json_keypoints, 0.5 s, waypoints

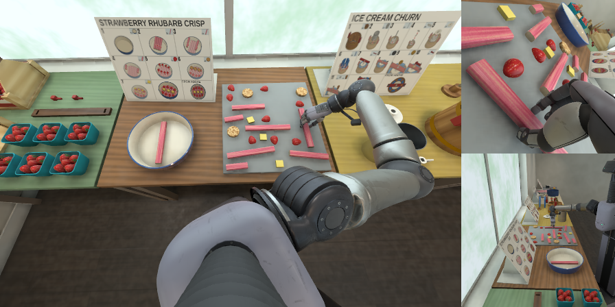R 286 -472 29, 1 0 -100, 40 92 0, 14, tips 13 20 105, 13 57 106, 5 37 62, -8 34 55. Base. Head -26 67. Camera 102 -28 580, 35 -17 -92, -44 -90 0
{"arm": {"points": [285.6, -471.8, 149.0, 279.5, -487.3, 29.0, 293.1, -456.2, 29.1], "thumb": [12.8, 20.4, 104.7], "index": [12.8, 57.2, 105.8], "middle": [5.3, 36.7, 62.3], "ring": [-8.4, 33.9, 55.3]}, "base": [0.0, 0.0, 0.000], "head": [-0.454, 1.169]}

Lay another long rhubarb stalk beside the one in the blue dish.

{"arm": {"points": [285.6, -471.8, 149.0, 282.3, -480.9, 29.0, 290.3, -462.5, 29.1], "thumb": [13.7, 32.4, 102.0], "index": [14.6, 44.3, 102.7], "middle": [5.3, 36.7, 59.8], "ring": [-8.4, 33.9, 53.3]}, "base": [-0.1, -0.1, 0.000], "head": [-0.454, 1.167]}
